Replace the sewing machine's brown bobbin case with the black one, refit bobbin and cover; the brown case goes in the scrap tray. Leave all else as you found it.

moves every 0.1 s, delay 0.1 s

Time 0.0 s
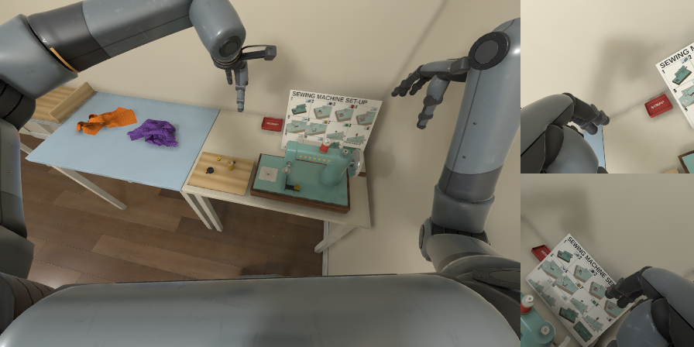C557 R591577348499600499497501600096t517487622i529606624m506607625r482607621e596601273 L486583371500600500503500400096t517513622i529394623m506393625r482393621e408537302

hold
R496505499e503501494
R490512497e507503485
R484523493e512505472
R478532489e517504459
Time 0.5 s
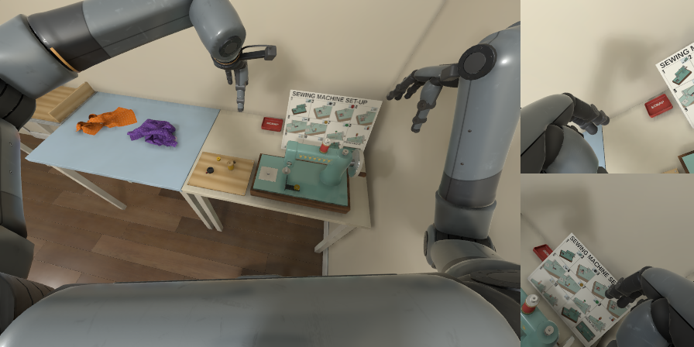C557 R587582347499600500497500600096t517487622i529606623m506607625r482607621e599602267 L486583371500600500503500400096t517513622i529394623m506393625r482393621e408537302

R501500499500500500500
hold
R502500499
L501500500
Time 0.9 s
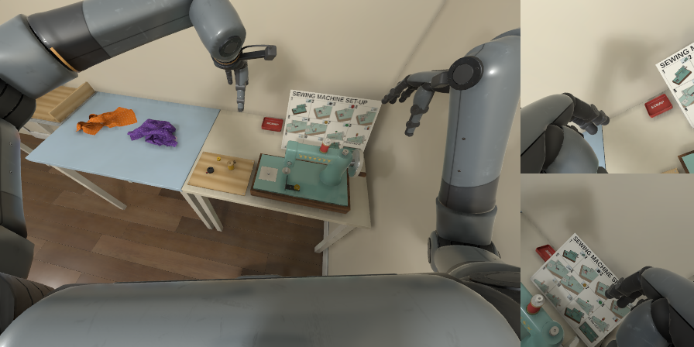C557 R587582347499600500497500600096t517487622i529606623m506607625r482607621e599602267 L486583371500600500503500400096t517513622i529394623m506393625r482393621e408537302

hold
hold
R498500500 L500499499
R490500502501499499500
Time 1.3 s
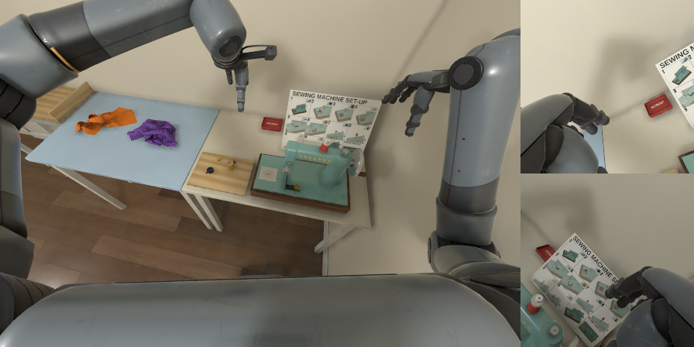C557 R587582347499600499497500600096t517487622i529606623m506607625r482607621e599602267 L486583371500600500503500400096t517513622i529394623m506393625r482393621e408537302

R477502504501498498500e501498502 L500500500
R462504504502497497500e502497503
R450506503503496496500e501497504
R444511500503495497500e500497505
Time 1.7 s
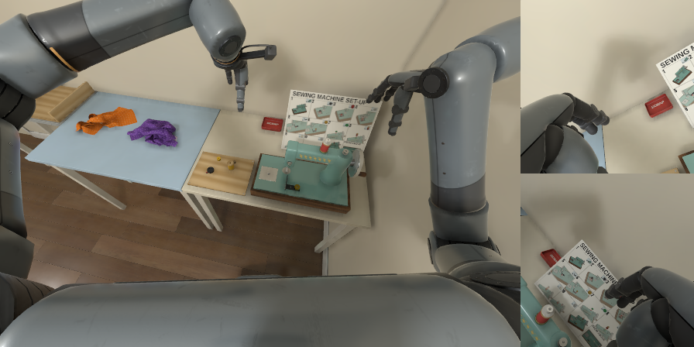C557 R572584348504600502492498600096t517487622i529606623m506607625r482607621e599601268 L486583371500600500503500400096t517513622i529394623m506393625r482393621e408537302

R441512494503494498500e500497504
R501500500500500500500
R499501499
hold
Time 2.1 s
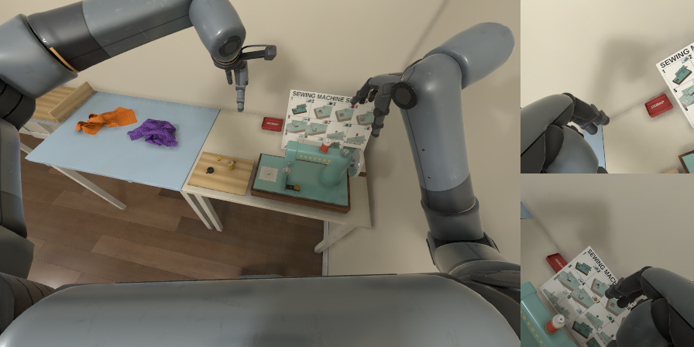C557 R568584349505600503491497600096t517487622i529606623m506607625r482607621e599601269 L486583371500600500503500400096t517513622i529394623m506393625r482393621e408537302

hold
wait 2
B501500506
B503500518
B506500533
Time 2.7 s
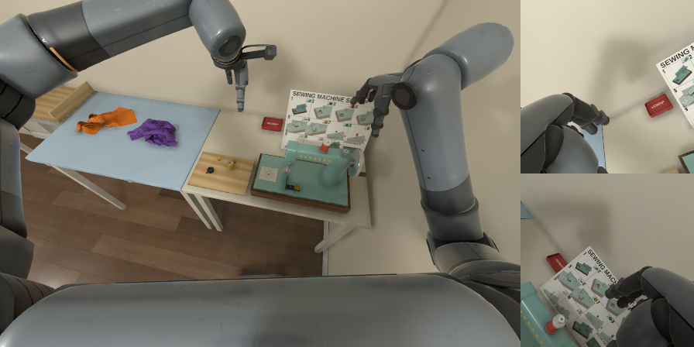C557 R568585348505600503491497600096t517487622i529606623m506607625r482607621e598601270 L486583371500600500503500400096t517513622i529394623m506393625r482393621e407537302

R497500502 L497500501 B508500546
R495500503 L495501502 B509501556
B510501564
B512501569
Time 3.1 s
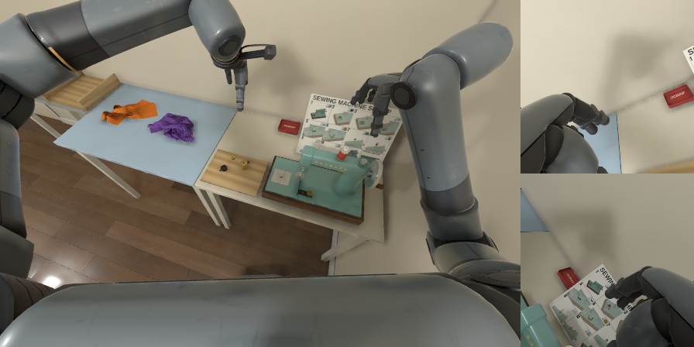C557 R568585349505600503491498600096t517487622i529606623m506607625r482607621e597601272 L486583371500600500503500400096t517513622i529394623m506393625r482393621e405537300

L499499498 B513501573
R500500499 B513501576
R499500500 B513501576
R498499500500499500500 B513501573
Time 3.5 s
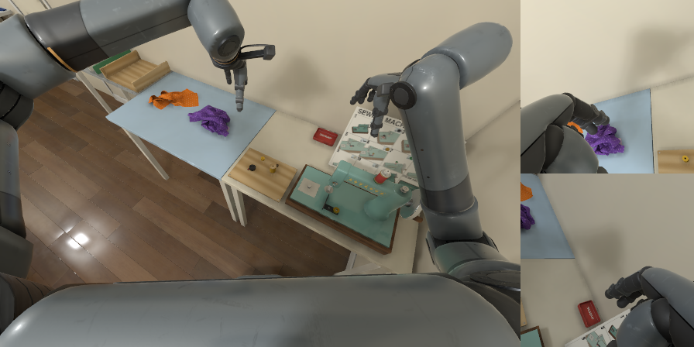C557 R567585349505600503491498600096t517487622i529606623m506607625r482607621e597601272 L486583371500600500503500400096t517513622i529394623m506393625r482393621e404537300

R499499500 B512501569
B510501562
B509501552
R502499497 L502499498 B507501541
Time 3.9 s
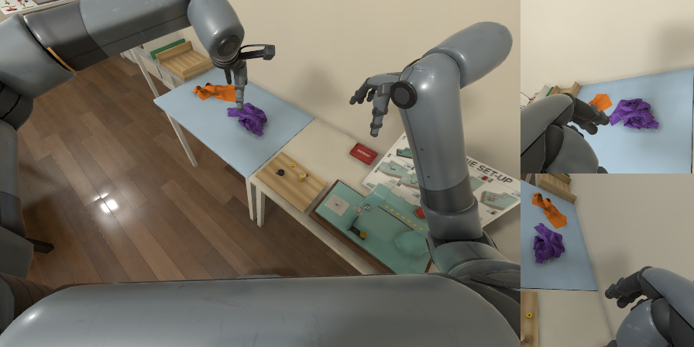C557 R568585349505600503490498599096t517487622i529606623m506607625r482607621e598601271 L486583371500600500503500400096t517513622i529394623m506393625r482393621e406537300

B505500529
B503500517
R503500499500501500500 L503499500 B502500504
B504500490
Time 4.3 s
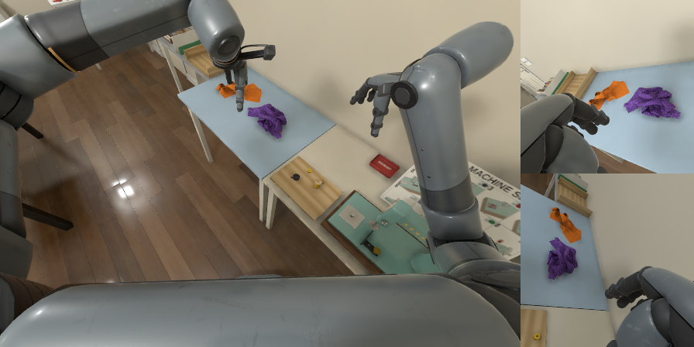C557 R568584349505600503490498600096t517487622i529606623m506607625r482607621e599601269 L486583371501600500503500400096t517513622i529394623m506393625r482393621e408537302

B509500476
R502501500 L502500500 B516500462
B521499450
R502502503500500501500 L503502504 B525499440
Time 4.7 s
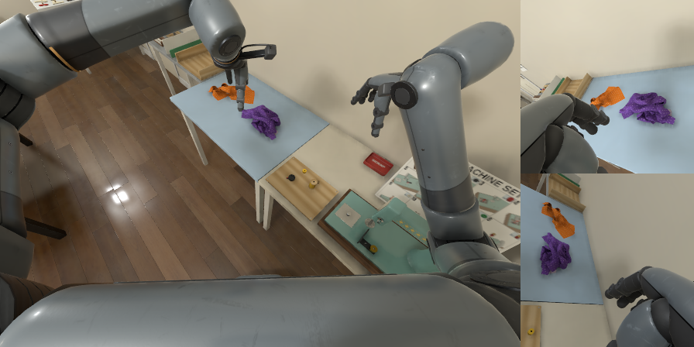C557 R568584349505600503491497600096t517487622i529606623m506607625r482607621e600601269 L486582371501600500503500400096t517513622i529394623m506393625r482393621e410537307

L503502503 B528498432
B531498427
B532498423
B533498423
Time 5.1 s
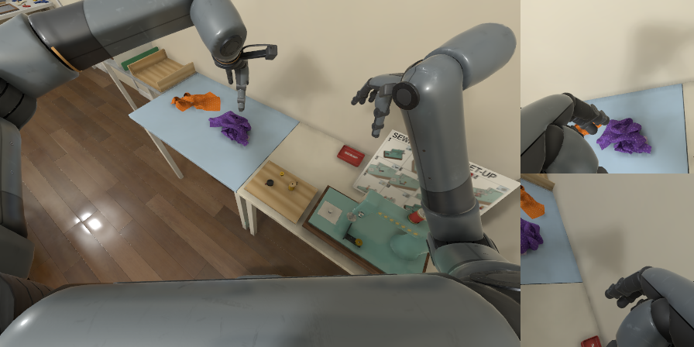C557 R568585348504600503491497600096t517487622i529606623m506607625r482607621e600601267 L487583371500600500503500400096t517513622i529394623m506393625r482393621e411537307

R501500500 B532498424
B530498428
B527498434
B524498443
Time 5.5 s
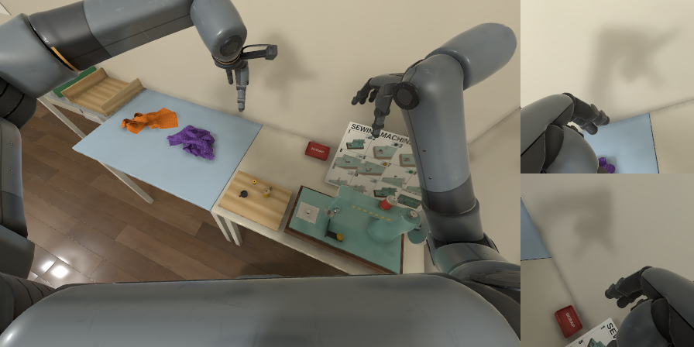C557 R568585348504600503491498600096t517487622i529606623m506607625r482607621e600601267 L487583371500600500503500400096t517513622i529394623m506393625r482393621e410537305

B520499454
R499499498 B515499468
L497499498 B509499481
R497499499
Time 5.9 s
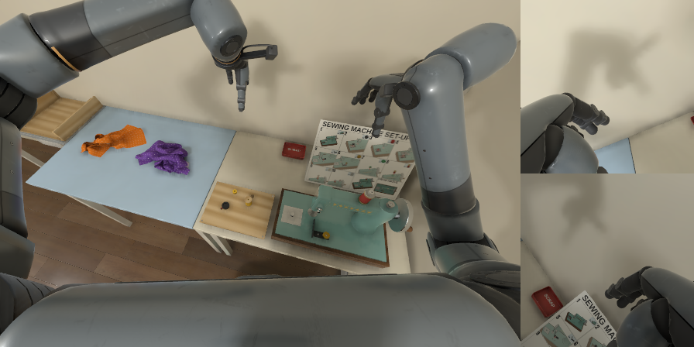C557 R568585348504600503491497600096t517487622i529606623m506607625r482607621e598601268 L487583371500600500503500400096t517513622i529394623m506393625r482393621e408537303

R496498498
hold
L499499498
hold
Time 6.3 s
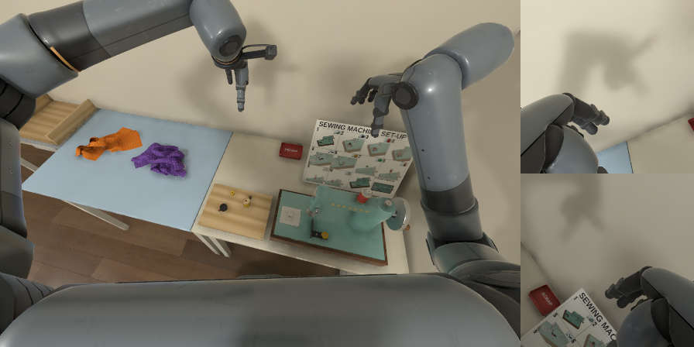C557 R568584349504600503491497600096t517487622i529606623m506607625r482607621e599601269 L486582371500600500503500400096t517513622i529394623m506393625r482393621e408537303

hold
hold
hold
hold
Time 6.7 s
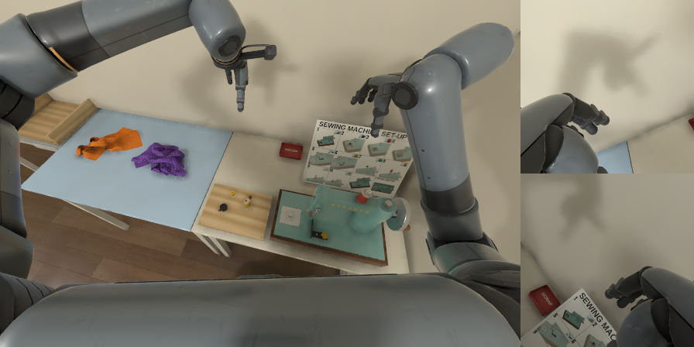C557 R568585348504600503491497600096t517487622i529606623m506607625r482607621e598601268 L486583371500600500503500400096t517513622i529394623m506393625r482393621e407537302

R500500499 L500500499 B500500500
R500504500e500504500 L500504500e500504500
R500511500e500511500 L500511500e500511500
R500519500e500518500 L500519500e500518500
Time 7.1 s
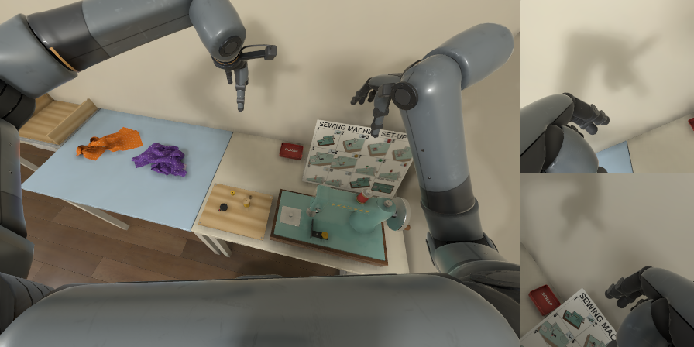C557 R568585349504600503491497600096t517487622i529606623m506607625r482607621e599602269 L486583371500600500503500400096t517513622i529394623m506393625r482393621e408538303

R500524500e500522498 L500524501e500522500
R500527500e500524496 L500526500e500524500
R500524500e500522498 L500524500e500523500
R500520500e500520501 L500520500e500521500
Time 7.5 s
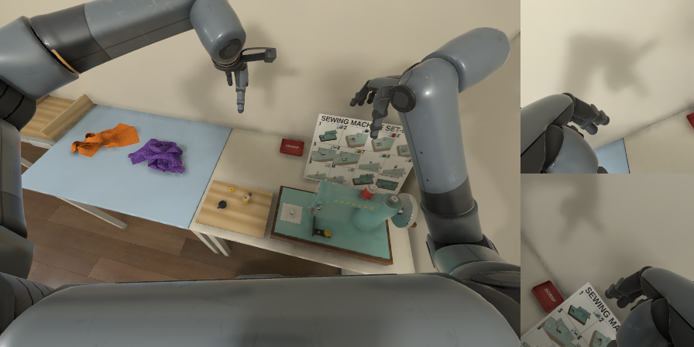C557 R568587348504600503491498600096t517487622i529606623m506607625r482607621e599603267 L486584371500600500503500400096t517513622i529394623m506393625r482393621e408539302

R500519500e500520501 L500520500e500520500
R500520500e500521501 L500520500e500520500
R499521500e500522500 L500521500e500521500
R499521500e500521500 L500521500e500522500
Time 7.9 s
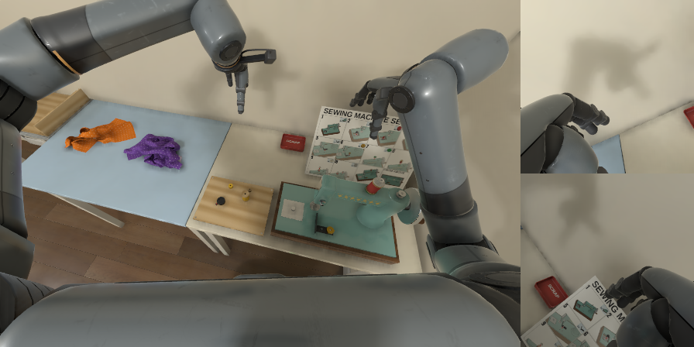C557 R568586348504600503491497600096t517487622i529606623m506607625r482607621e599603267 L486584371500600500503500400096t517513622i529394623m506393625r482393621e408539302

R500520500e500521500 L500520499e500521500
R500518500e500520502 L500517499e500519500
R500512499e500517505 L500512500e500516500
hold
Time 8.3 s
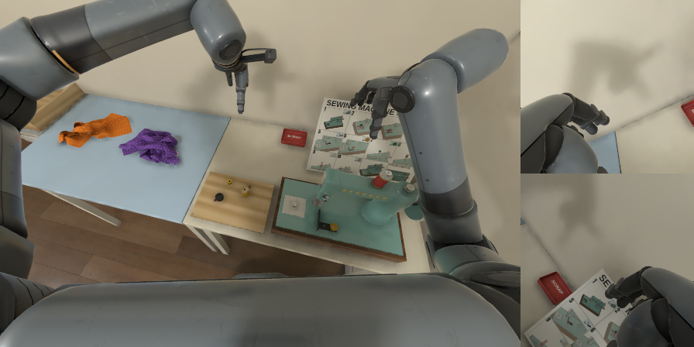C557 R568586348504600503491497600096t517487622i529606623m506607625r482607621e599602268 L486583371500600500503500400096t517513622i529394623m506393625r482393621e408538302

hold
R500500500
hold
hold
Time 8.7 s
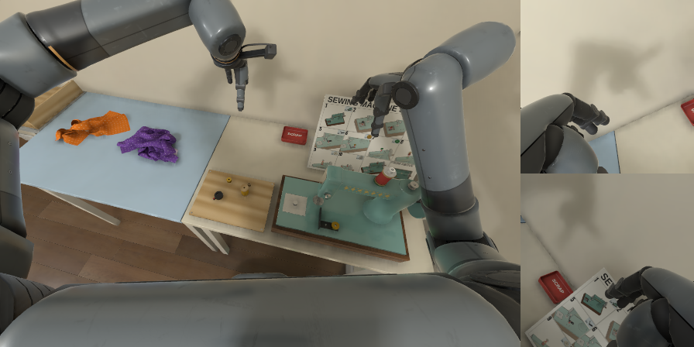C557 R568584348504600503491497600096t517487622i529606623m506607625r482607621e599601269 L486582371500600500503500400096t517513622i529394623m506393625r482393621e408537302

L500501500
Lm500507500r500502500
Lm500533495r502520501
Lm500555474r504551488
